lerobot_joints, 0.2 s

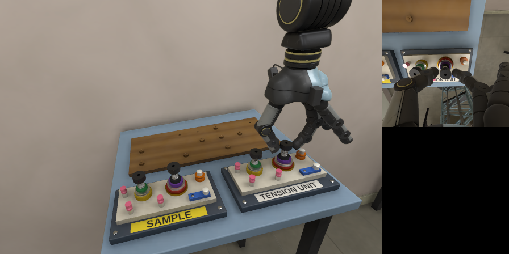R joints 29 16 -1 134 0 29 98, 447 -222 95, 0 -1 -100, -61 -79 0, 31, tips 0 -28 176, 30 121 160, 0 26 178, -30 121 160. Torso joints 524. Base. Camera 307 201 382, 64 -59 -50, -71 -70 -8
{"j1.pos": 28.8, "j2.pos": 16.1, "j3.pos": -1.0, "j4.pos": 134.3, "j5.pos": 0.1, "j6.pos": 29.4, "j7.pos": 97.6, "grip.pos": 20, "thumb_x.pos": 0.0, "thumb_y.pos": -28.3, "thumb_z.pos": 176.2, "index_x.pos": 30.3, "index_y.pos": 121.2, "index_z.pos": 160.1, "middle_x.pos": 0.0, "middle_y.pos": 26.0, "middle_z.pos": 178.3, "ring_x.pos": -30.3, "ring_y.pos": 120.8, "ring_z.pos": 160.5, "t1.pos": 523.6, "forward.pos": 0.0, "left.pos": 0.0, "turn_left.pos": 0.0}

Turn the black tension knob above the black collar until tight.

{"j1.pos": 33.5, "j2.pos": 16.1, "j3.pos": 4.1, "j4.pos": 134.4, "j5.pos": -2.7, "j6.pos": 29.3, "j7.pos": 76.6, "grip.pos": 20, "thumb_x.pos": 0.0, "thumb_y.pos": -27.3, "thumb_z.pos": 176.2, "index_x.pos": 30.3, "index_y.pos": 124.1, "index_z.pos": 157.7, "middle_x.pos": 0.0, "middle_y.pos": 26.1, "middle_z.pos": 178.3, "ring_x.pos": -30.3, "ring_y.pos": 123.8, "ring_z.pos": 157.4, "t1.pos": 523.6, "forward.pos": 0.0, "left.pos": 0.0, "turn_left.pos": 0.0}
